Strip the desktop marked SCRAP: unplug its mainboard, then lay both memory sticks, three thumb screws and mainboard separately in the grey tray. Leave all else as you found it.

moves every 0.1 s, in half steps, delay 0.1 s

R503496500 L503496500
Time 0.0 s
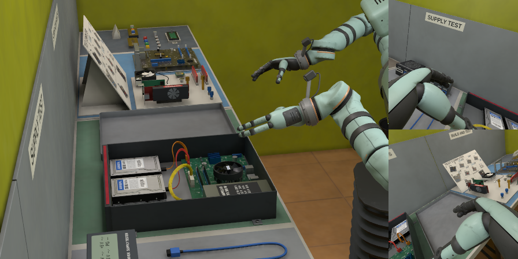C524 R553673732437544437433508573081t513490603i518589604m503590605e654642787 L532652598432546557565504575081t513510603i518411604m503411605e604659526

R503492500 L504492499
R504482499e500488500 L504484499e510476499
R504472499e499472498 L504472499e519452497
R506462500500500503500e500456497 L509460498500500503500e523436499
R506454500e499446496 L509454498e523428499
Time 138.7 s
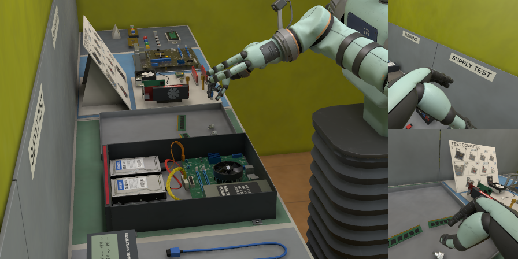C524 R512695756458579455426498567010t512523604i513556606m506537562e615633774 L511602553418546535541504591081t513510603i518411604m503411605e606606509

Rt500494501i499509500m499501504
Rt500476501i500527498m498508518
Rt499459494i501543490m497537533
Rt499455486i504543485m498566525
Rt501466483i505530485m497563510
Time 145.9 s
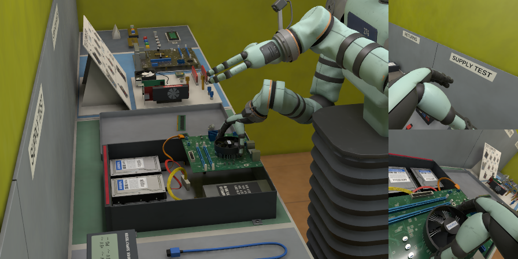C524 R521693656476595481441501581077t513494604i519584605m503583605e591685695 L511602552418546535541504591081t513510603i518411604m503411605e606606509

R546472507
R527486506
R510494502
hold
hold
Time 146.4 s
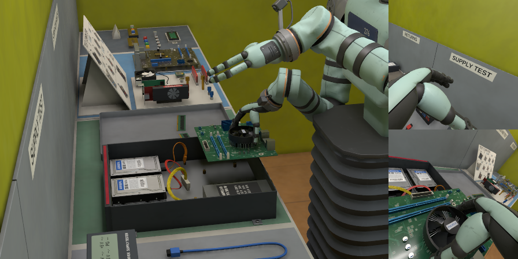C524 R530687657475595481441501581077t513494604i519584605m503583605e597685693 L511602552418546535541504591081t513510603i518411604m503411605e606606509

hold
hold
hold
hold
hold
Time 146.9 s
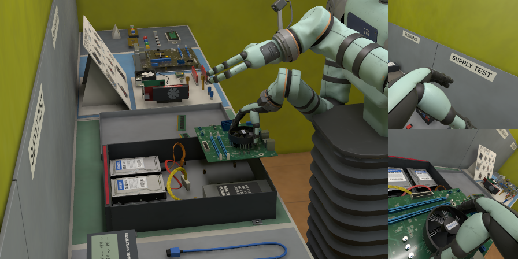C524 R530687657476595481441501581077t513494604i519584605m503583605e597685693 L511602552418546535541504591081t513510603i518411604m503411605e606606509

hold
R494494532e503502516
R484494564e503504537
R477494586
R473494600
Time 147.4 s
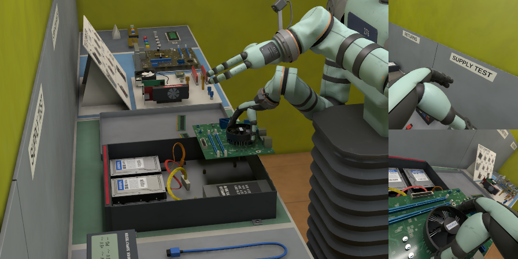C524 R527687666476595481441501580077t513494604i519584605m503583605e597686701 L511602552418545535541504591081t513510603i518411604m503411605e606606509

R472494604e492494582
R470494603e489488587
R466494601e489484584
R461496598e486480581
R450496592e476474576
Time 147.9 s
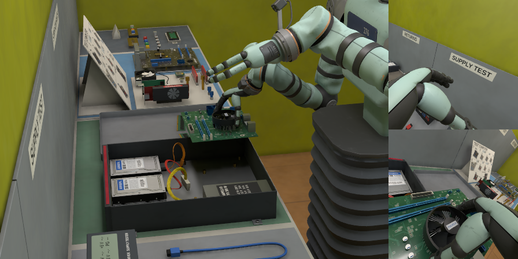C524 R517687694476595481440501580077t513494604i519584605m503583605e594682724 L511602553418546535541504591081t513510603i518411604m503411605e606606509

R438498584e467468569
R426500573e457466557
R418502564e449464545
R411502554e443464532
R409502545e438464520
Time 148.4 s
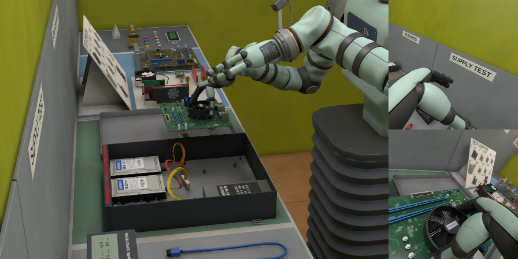C524 R496690714476595481441501580077t513494604i519584605m503583606e581672738 L511602553418546535541504591081t513510603i518411604m503411605e606606509

R406502542e435464511
R406502542e435462504
R406502542e432460498
R408506541e433460490
R418522537e440464483
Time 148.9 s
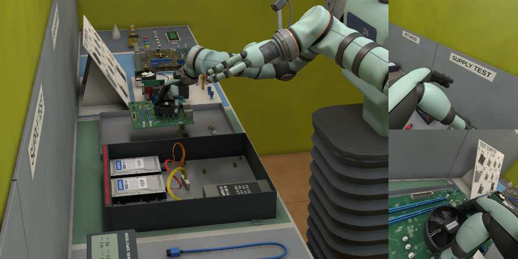C524 R469692726476595481441501580077t513494604i519584605m503583606e562662738 L511602553418546535541504591081t513510603i518411604m503411605e606606509

R436540530t503557491i497461498e449472478
R462546517e469486479
R488542505
R502522499
R505504496
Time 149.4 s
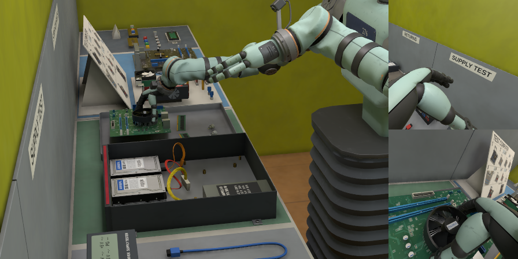C524 R456703732476595481441501581077t513494604i516584604m502583606e555658735 L511602553418546535541504591081t513510603i518411604m503411605e606605509

R505496496
hold
hold
hold
Rt501556491m503468494
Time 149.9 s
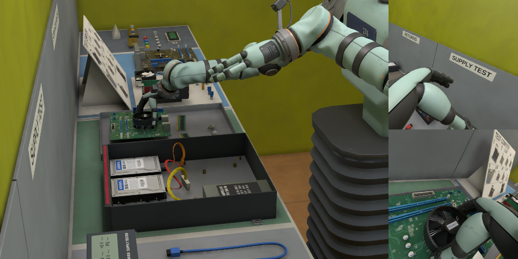C524 R456705732476595481441501581077t513494604i516584604m502583606e555658734 L511602553418546535541504591081t513510603i518411604m503411605e606606509

R503492497
hold
hold
hold
R504512499
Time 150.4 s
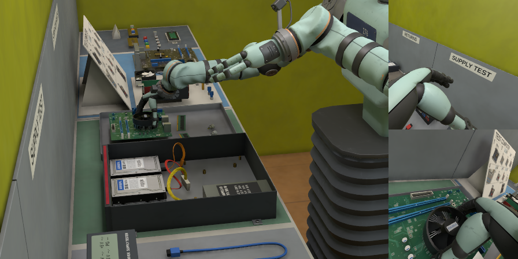C524 R456705731476595481441501581076t511493603i517582605m504582606e555658734 L511602553418546535541504591081t513510603i518411604m503411605e606605509

R504534499
R503540500
R503534500
R504524499
R504512499
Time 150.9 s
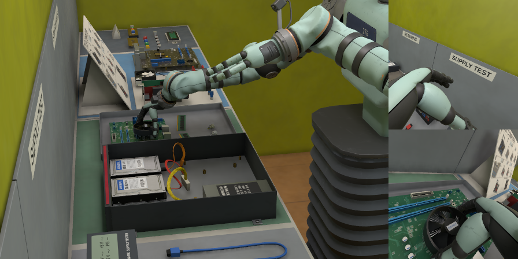C524 R456715731476595481441501580077t511493604i517583605m504582606e555660730 L511602553418546535541504591081t513510603i518411604m503411605e606606509

R504502499
R503498500500500500500
hold
R503496500
Rt505557492i499463498
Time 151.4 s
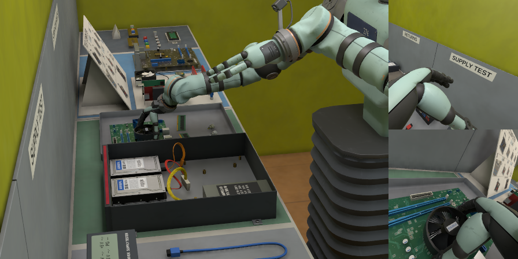C524 R457717731475595482441499581076t510493603i517583605m504582606e554660730 L511602553418546535541504591081t513510603i518411604m503411605e606606509

R503498500t504544498i499472500m501476497
Rt501515502i499491501m500492500
R502496499t499500500i499500500m500501500
R500494500t499499499i499500500
Rt499498499i499499501m501500500
R501492502t500498500i499500501m500501500
R503492500t501495499i500503500m500505500
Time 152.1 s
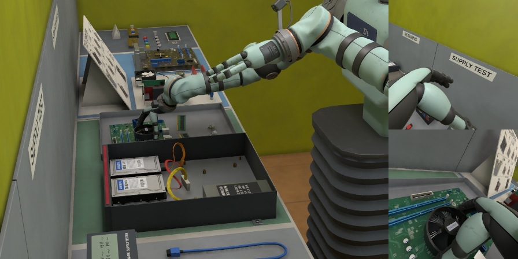C524 R456717731475595482441500581081t510491603i517586604m504585605e554660730 L511602553418546535541504591081t513510603i518411604m503411605e606606509

Rt502491497i500509497m500511497
Rt503490495i501511494m500511495
Rt502495497i501508496m500507496
Rt501499499i500502498
Rt499502501i500499500
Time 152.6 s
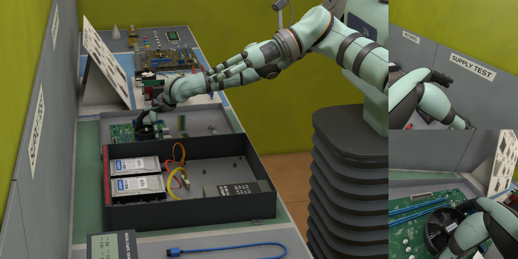C524 R456716731475595482441500580081t512480599i518598600m504597601e554660730 L511602552418546535541504591081t513510603i518411604m503411605e606606509

Rt500502501
Rt499501500
R503496503t501500499
hold
Rt501499500
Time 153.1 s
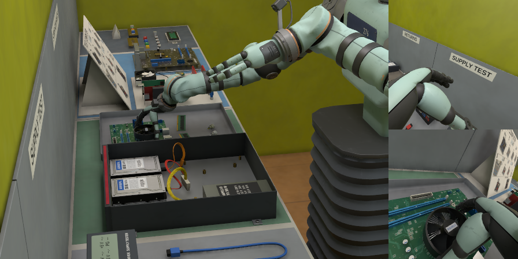C524 R456716731475595482441500580081t512483599i518596600m504597601e554660730 L511602553418546535541504591081t513510603i518411604m503411605e606606509

hold
hold
R506470500
R508442501
R517426501e516494531
R530420501501498502500
